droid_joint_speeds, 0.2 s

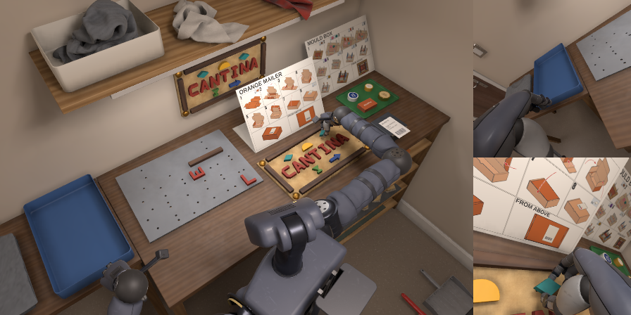R joints 62 108 -74 85 84 -46 26, 365 -733 49, -1 1 -100, 76 -65 -1, 11, tips 15 28 124, 15 64 125, 7 45 63, -10 42 56, -22 41 51. L joints 116 82 -69 134 97 -99 53, 360 300 253, 0 0 -100, -100 0 0, 96, tips 15 12 123, 21 -106 124, 4 -106 125, -13 -107 122, -28 -104 102. Torso joints 572. Base. Camera -139 368 1246, 45 -46 -76, -74 -67 -3

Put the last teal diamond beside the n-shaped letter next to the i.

[-0.02, -0.03, -0.11, -0.05, 0.05, 0.13, -0.07, 1.00, 0.000, 0.000, 0.000, 0.000, 0.000, 0.000, 0.000, 0.000, 0.000, 0.000, 0.000, 0.000, 0.000, 0.000, 0.000, 0.00, 0.00, 0.00, 0.00, 0.00, 0.00, 0.00, 0.00, 0.000, 0.000, 0.000, 0.000, 0.000, 0.000, 0.000, 0.000, 0.000, 0.000, 0.000, 0.000, 0.000, 0.000, 0.000, 0.000, 0.000, 0.000, 0.00]
